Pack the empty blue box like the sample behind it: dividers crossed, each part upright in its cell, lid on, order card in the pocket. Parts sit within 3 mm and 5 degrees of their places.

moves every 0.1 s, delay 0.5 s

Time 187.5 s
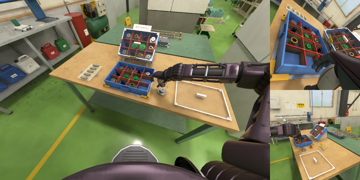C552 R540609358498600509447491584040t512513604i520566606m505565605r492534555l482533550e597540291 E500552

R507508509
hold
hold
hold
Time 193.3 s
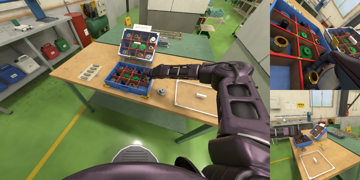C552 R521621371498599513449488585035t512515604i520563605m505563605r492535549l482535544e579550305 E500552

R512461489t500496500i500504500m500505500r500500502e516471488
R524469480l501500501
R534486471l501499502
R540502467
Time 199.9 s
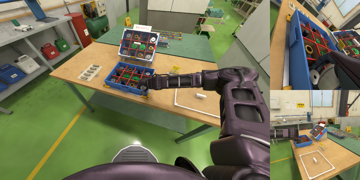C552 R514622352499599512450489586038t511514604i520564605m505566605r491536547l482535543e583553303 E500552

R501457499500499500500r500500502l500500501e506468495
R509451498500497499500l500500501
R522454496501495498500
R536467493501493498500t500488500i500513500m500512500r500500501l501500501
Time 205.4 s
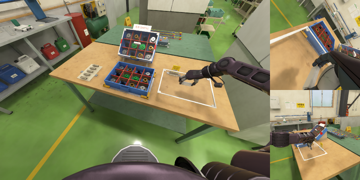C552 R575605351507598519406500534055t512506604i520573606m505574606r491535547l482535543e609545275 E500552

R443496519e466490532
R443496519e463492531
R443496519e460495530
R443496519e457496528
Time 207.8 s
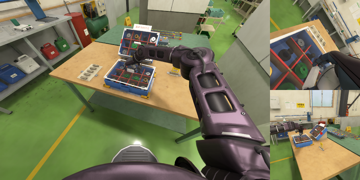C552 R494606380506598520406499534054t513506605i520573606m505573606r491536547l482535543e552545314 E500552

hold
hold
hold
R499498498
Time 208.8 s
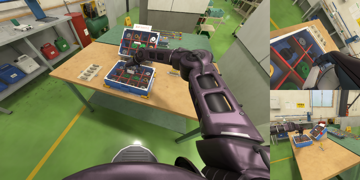C552 R494607380506598520406499534055t513506604i520573606m505574606r491536547l482535543e552546314 E500552

R499502498499500500500m500490499
R499504498
R499506499
R499507499
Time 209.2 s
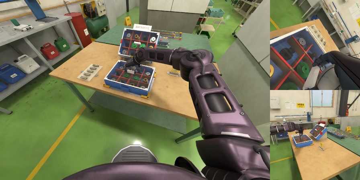C552 R494607380506598520406499534054t512506604i520573605m505573605r491536547l482535543e552546314 E500552

R499510499t502520498i499491500
R499512499
Rt503516499i498498500m501492499
Rt504512499i499500500m501494499
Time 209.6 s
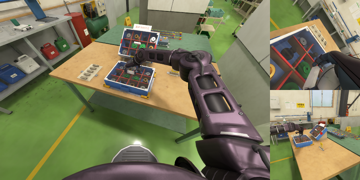C552 R494609380506598519406499534054t512506604i521572605m505574606r491536547l482535543e551547314 E500552

Rt504509500i499502500m501495500
Rt504508500m500495500
Rt504506500i499503500m500496500r500500501
R499503500m500494499
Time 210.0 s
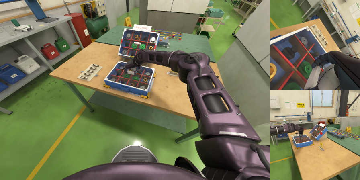C552 R493610380505598520406498534052t510507604i521569605m505574605r491536547l482535543e551549315 E500552

R499500500t504508500i499502500m500493499
R499498500t503509500i499501500
R500496500t503510500m500493500
Rr500500499
R499497500
R499497500501501500500t502510500i499499500m500492499
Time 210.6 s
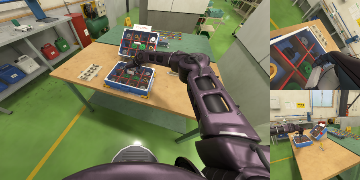C552 R493610380505598520406498533053t512506604i520569605m505575605r491536548l482535543e551549315 E500552

Rt502513499i499497500m500489499
hold
Rt502514499
R499499500t501507500i499499500m500495499
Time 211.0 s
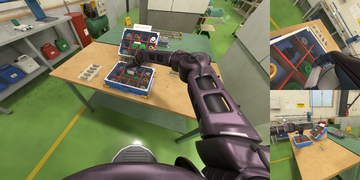C552 R494610380506598519406499533053t513507604i520570605m505575606r491536547l482535543e551548314 E500552

R499500500t499500500i500501500m500501500
Rt500498500i500503500m500502500
Rt500496500i500505500m500504500
Rt500492500i499513500m500509500r500500501l500500501
Ri498514500m500506500r500499504l500499503
Rm500501500r500499503
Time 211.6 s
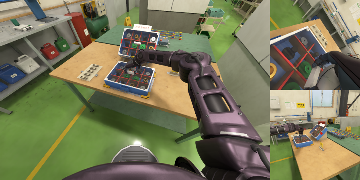C552 R494610380506598520406499533054t512505605i521569605m505576606r491536547l482535543e552548315 E500552

Ri499501500r500499505l501499504
R499500498i500497500m500498499r500500503l501499503
R499498498r500500503l500499503
R499488499
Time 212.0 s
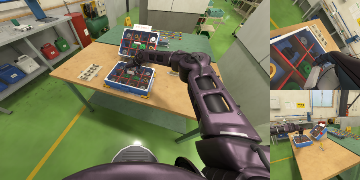C552 R494610380506598520406499534071t512498605i520581605m505583606r492536549l482534544e551548314 E500552

R500475499e503482498
R504460500500502500500r500499501e505472497
R510453501500506501500t500506500i500494500m500494500r500499501l501500501e510468495
R522465503499512502500t500512500i500488500m500487500r500499501e517474493
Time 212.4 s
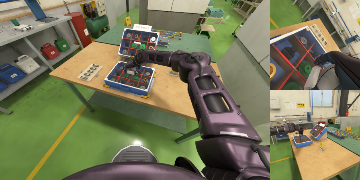C552 R494610380506598520406499534071t512497605i520581605m505581605r492535553l482533549e552548314 E500552

R534483505499517502500t500511500i500488500m500488500e522480492
R542497507499520502500t500511500i500488500m500488500e523486492
R542502507499521503500t500511500i500488500m500488500e521488492
R542503507499521503500t500510500i500488500m500488500e522495492
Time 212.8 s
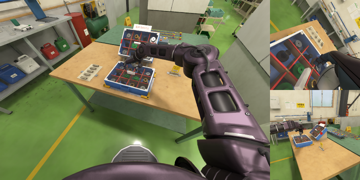C552 R496597380506598520407498537068t512498605i520579605m505579605r492534555l482532550e554539313 E500552

R541503506499521503500t500510500i500495500m500495500e521498493
R541503507499521503500t500509500i500495500m500495500e521502493
R541503507499521503500t500504500e520504493
R542503507499521502500i500499500m500499500e519507494
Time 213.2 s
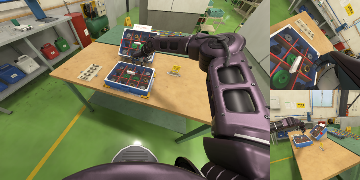C552 R513593383507598516422495562033t512515605i520561605m505561605r492534555l482532550e562532310 E500552

R542503507499521502500t501508498i500495499m500496499r500500499l500500499e519509493
R542503507499521503500t500505498i500497499m500498499r500501500e516509495
R541504507499521503500t501510497i499495498m500495498r500501498l500501498e513507495
R541503507499521502500t500497501i500502501m500501501r500500501l500500501e511507495
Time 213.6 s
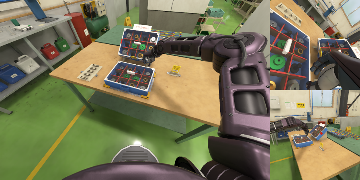C552 R527595386507599513440493580019t512523605i520555605m505555605r492534555l482532550e571532307 E500552

R541503507499521502500l500500501e510508495
R542503506499521503500
R542503506499521503500
R542503507499521503500
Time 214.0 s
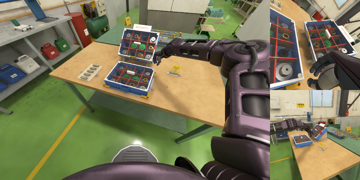C552 R544596389506599509465493594008t513530603i519551604m505551604r492534555l482533549e577536305 E500552

R542503507499521502500
R541503507499521502500
R539504506499520502500
R530508505500516502500
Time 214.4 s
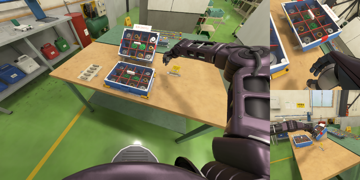C552 R561598392504600506494494600015t513526604i520554606m505553605r492534556l482533550e581539303 E500552

R520511503500511501500
R509508501
hold
R500499499
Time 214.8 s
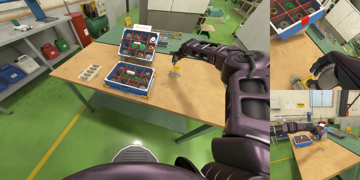C552 R579600395501600503525496597015t513525604i520554606m505553605r492534556l482533550e580542304 E500552

hold
hold
R498507501
R498514502500501500500t500505500i500494500m500495500
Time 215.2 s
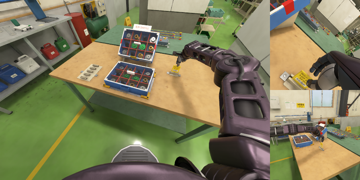C552 R583603395501600503532497595015t513525604i520554606m505553605r492534556l482533550e578546305 E500552

R499519501
R499517500t500505500i500493500m500494500
R500511499t500505500i500493500m500494500
Rt500504500i500494499m500494500
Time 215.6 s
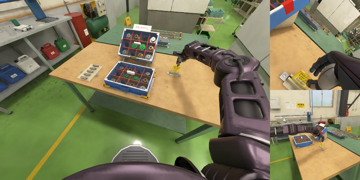C552 R583604396501600503532496595015t513525604i520554606m505553605r492534556l482533550e578547306 E500552

Rt500505500
Rt500505498i499496498m500498498r500500499
Rt501510496i498494498m499496497r500500498l500500498
Rt501514494i498492497m499494496r500500497l501500498
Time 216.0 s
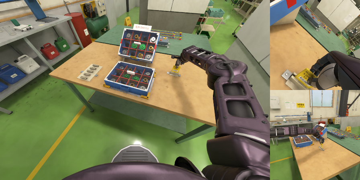C552 R583610396501600503533497595002t513531605i520546606m505546606r492534556l482533550e576551307 E500552

Rl501500498
Ri498492497r500500498l501501498
Rr500500498
R499493498r500500498l500500498
R498483498
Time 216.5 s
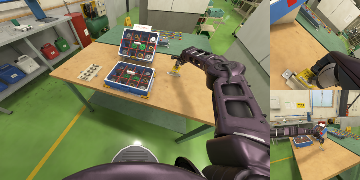C552 R583611396501600503533497595000t513533604i520544606m505544605r492534554l482533549e575552307 E500552

R494469496r500500498l500500498e506476497
R487457493e510469493
R475456487500500501500r500500498l500501498
R462467480501500501500
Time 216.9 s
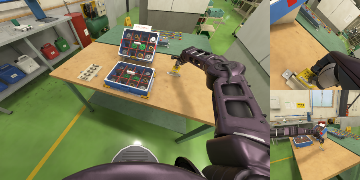C552 R583609396501600503533497594000t513533604i520544606m505544605r492534551l482533546e576551307 E500552

R452481475501500502500
R447491473501500502500r500501499l500501499
R445496473501500502500e503491496
R445498473501500502500
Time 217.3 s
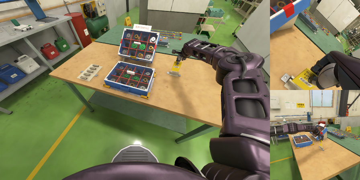C552 R579596394500600504533496594000t513533604i520543606m505544605r492534549l482534544e580540304 E500552

R445497473501500502500
R445497473501500502500r499501499
R445497472501500502500e485491506
R446498473501500503500e482491507
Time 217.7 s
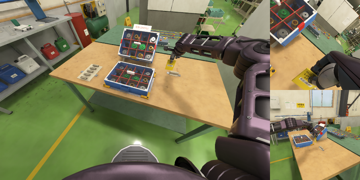C552 R559591385499600506533495594000t513533604i520543606m505544605r492534548l482535543e582532301 E500552

R446498473e477491509
R445497473501500502500e472489510
R445497472501500502500e468488510
R446498473501500502500e467491509
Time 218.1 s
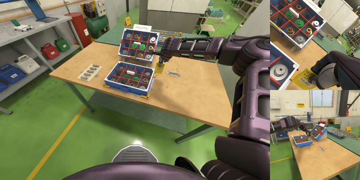C552 R535590373496600508533494594000t513533604i520543606m505544605r491535547l482535543e579529302 E500552

R446498473501500502500e461488508
R446498473501500502500e457485505
R447500473501500502500e456490505
R451504475500500502500e458496504
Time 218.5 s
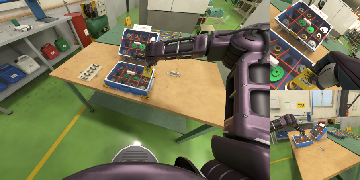C552 R517589364493599509533493594000t513533604i520543606m505544605r491535547l482535543e568525306 E500552

R461509481500500502500e464499503
R475515487
R487515493
hold
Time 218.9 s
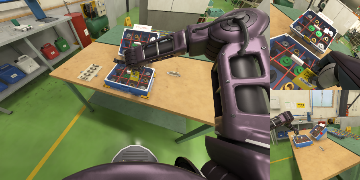C552 R496589354491599511534493594000t513533604i520543606m505544605r491535547l482535543e552520309 E500552

hold
hold
R500499499501500500500t502514495i498492497m500495498r500501500
hold
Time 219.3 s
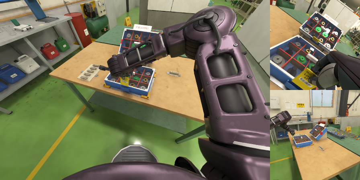C552 R485594348489599511534493594000t513533604i520543606m505544605r491535547l482535543e542522310 E500552

hold
hold
R499500499
hold
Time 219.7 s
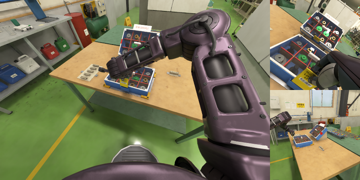C552 R484594348489599511534493594000t513533604i520543606m505544605r491536547l482535543e541522310 E500552

R499501499m499493497
hold
hold
hold
R499502500502503499500e492498499
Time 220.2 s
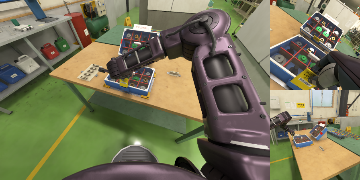C552 R484594348489599512534493594000t513533604i520543606m506545606r491536547l482535543e541522310 E500552

R499505502505506498500
R498507503506507498500e482500499
R498508503506506498500e484503500
R499507502
